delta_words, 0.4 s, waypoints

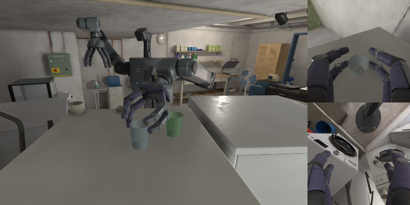R -394 116 1202, 0 100 0, 92 0 -38, 151, tips 22 -87 176, 22 87 176, -22 87 176, -22 -87 176. L -44 208 457, -40 50 -77, -89 0 47, 54, tips 22 37 176, 22 -37 176, -22 -38 176, -22 38 176. Camera 1655, 0 31 95, 100 -1 0

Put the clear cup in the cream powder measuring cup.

R right 0 L left 30 up 23 away 26 cw 1 tipleft 1t500501500i500500500m500502500r500498500
